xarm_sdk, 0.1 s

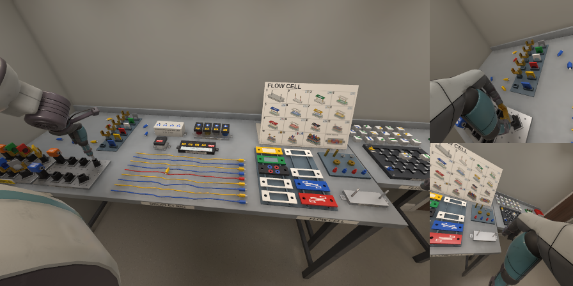R 629 -230 222, 0 0 -100, 100 0 0, 119, tips 21 -14 152, 30 130 154, 6 130 155. L 305 761 109, 0 0 -100, -19 -98 0, 20, tips 22 -30 153, 22 -86 154, 9 -55 79. Base. Head 36 40. Camera 198 50 561, 62 45 -64, 59 -81 0
right.set_servo_cartesian([629.2, -229.5, 222.2, 180.0, 0.0, 90.0])
right.set_gripper_position(850)
right.move_thumb(21.3, -13.6, 151.9)
right.move_index(29.9, 129.6, 153.6)
right.move_middle(5.8, 130.2, 154.5)
left.set_servo_cartesian([304.9, 761.1, 108.5, 179.9, 0.2, -10.9])
left.set_gripper_position(143)
left.move_thumb(21.7, -30.3, 153.0)
left.move_index(22.5, -85.9, 154.3)
left.move_middle(9.0, -55.4, 79.2)
base.move(0.0, 0.0, 0.0)
head.move(36.0, 40.1)

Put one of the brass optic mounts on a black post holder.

right.set_servo_cartesian([628.8, -230.0, 222.2, 180.0, 0.1, 90.0])
right.move_thumb(21.2, -13.5, 151.9)
left.set_servo_cartesian([304.9, 760.9, 108.4, 180.0, 0.2, -10.7])
left.set_gripper_position(34)
left.move_thumb(22.4, -39.4, 151.2)
left.move_index(23.6, -77.6, 152.7)
left.move_middle(9.1, -55.7, 78.7)
base.move(-0.1, 0.0, 0.0)
